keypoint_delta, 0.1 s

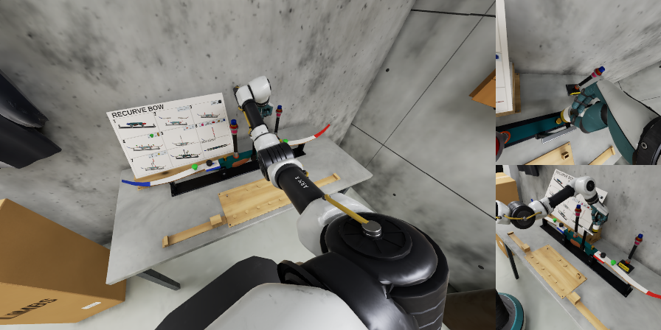R 58 458 725, -3 100 -5, 31 6 95, 9, tips 15 32 124, 23 57 124, 6 55 123, -10 40 63, -21 39 57. Base. Head -34 47. Camera 756, 0 73 68, 100 0 0

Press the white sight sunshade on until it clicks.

R499500501504500503499500486t501509497i500500501m500502501r500500498l500500499 B500500500
